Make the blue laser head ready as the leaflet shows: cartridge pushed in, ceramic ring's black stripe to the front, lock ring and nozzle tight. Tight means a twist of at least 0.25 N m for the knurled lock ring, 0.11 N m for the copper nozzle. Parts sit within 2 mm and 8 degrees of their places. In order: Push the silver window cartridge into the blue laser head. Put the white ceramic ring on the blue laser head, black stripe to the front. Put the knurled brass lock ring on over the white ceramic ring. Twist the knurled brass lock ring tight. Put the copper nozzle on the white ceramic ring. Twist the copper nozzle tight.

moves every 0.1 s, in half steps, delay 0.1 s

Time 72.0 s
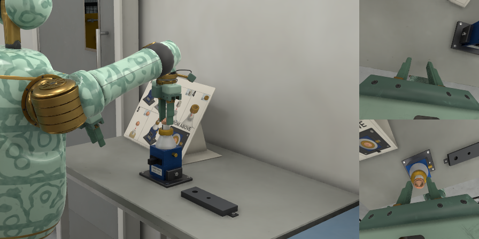C515 R490609655500600500565500424037e485548583 L432632673529593524564500423040e354571696

R500498500500490500500
hold
R499500498
R499500498500502500482
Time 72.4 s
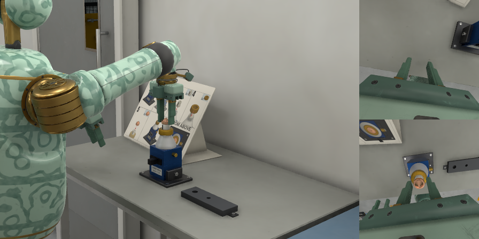C515 R490609655500600500571500429037e484548583 L432632673529593524564500423040e354571696

hold
hold
hold
R499498498500508500500
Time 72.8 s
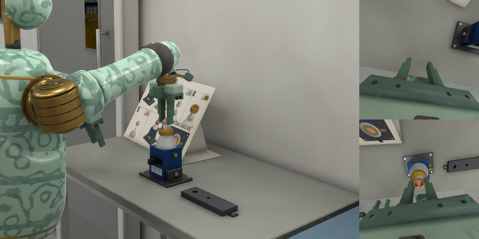C515 R490609655500600500570500429027e484548583 L432632673529593524564500423040e354571696

R500498500500546500490
R500498500500586500500
R500498500502604499500
R500498500502610499500e508508493
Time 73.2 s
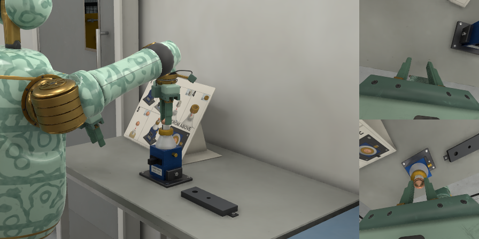C515 R490609655500600500523500403026e485548583 L432632673529593524564500423040e354571696

R500498500500610500500
R500498500500610500500
R500498500500608500500
R500498500500608500500
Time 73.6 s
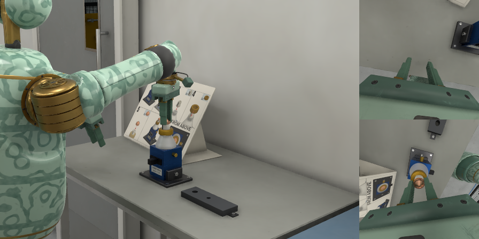C515 R490609655500600500443500418026e485550583 L432632673529593524564500423040e354571696

R500498500500610500500
R500498500500608500500
R500498500500608500500
R500498500500610500500
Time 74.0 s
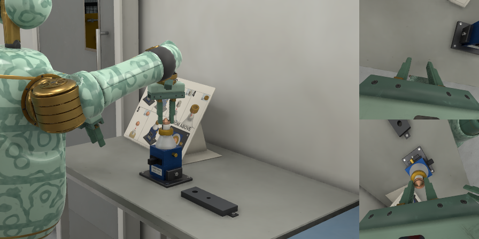C515 R490609655500600500401500487026e486550583 L432632673529593524564500423040e354571696

R500498500500610500500
R502498499500610500500
R502498499500608500500
R502498499500610500500
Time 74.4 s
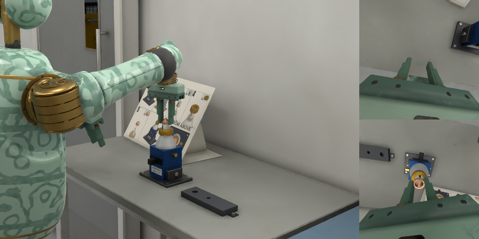C515 R490609655500600500424500565026e486551583 L432632673529593524564500423040e354571696

R502498499500610500500
R502498499500608500500
R502498499500610500500
R502498499500610500500
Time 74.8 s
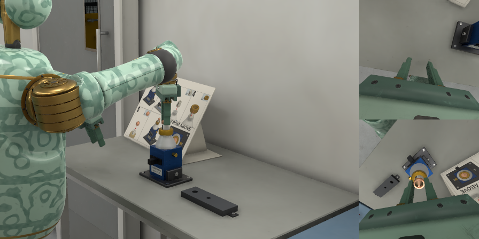C515 R490609655500600500498500600026e486552583 L432632673529593524564500423040e354571696

R502498499500608500500
R502498499500608500500
R502498499500608500500
R502498499500610500500
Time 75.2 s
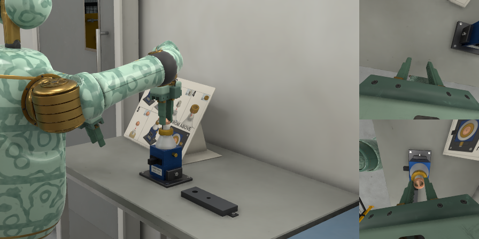C515 R490609655500600500572500569026e487553583 L432632673529593524564500423040e354571696

R502498499500610500500
R502498499500602500500e503512501
R502498499500564500500
hold
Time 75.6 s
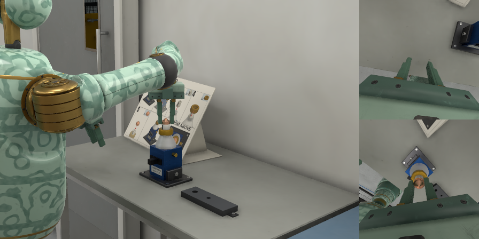C515 R490609655500600500600500507026e487555583 L432632673529593524564500423040e354571696

hold
hold
R502498499500500500514
R502498499500500500511
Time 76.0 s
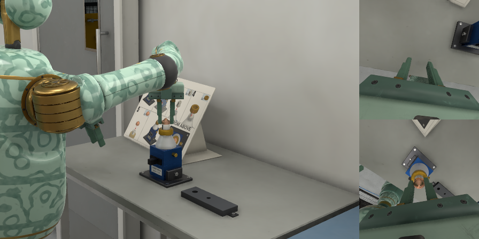C515 R490609655500600500600500505040e487555583 L432632673529593524564500423040e354571696

hold
hold
R497500499500474500500
R499500498500430500500
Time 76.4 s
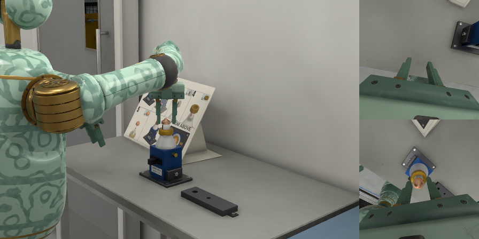C515 R490609655500600500599500513037e487555583 L432632673529593524564500423040e354571696

R499498498500400500500
R500498500500392500500
R500498500500392500500
R499498498500390500500
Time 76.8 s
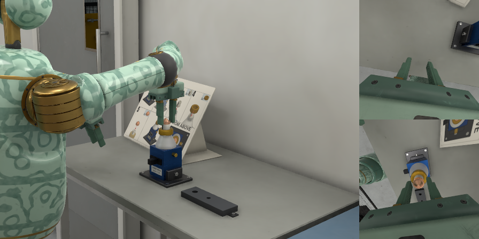C515 R490609655500600500560501580037e486553583 L432632673529593524564500423040e354571696

R499500498502390499500
R500500500502392499500
R499498498500392500500
R497498499500390500500
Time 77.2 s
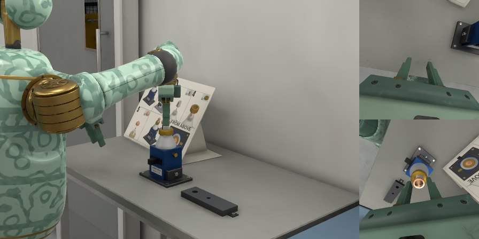C515 R490609655500600500481500598037e486552583 L432632673529593524564500423040e354571696

R497498499500390500500
R500500500500392500500
R500500500500392500500
R500498500500390500500
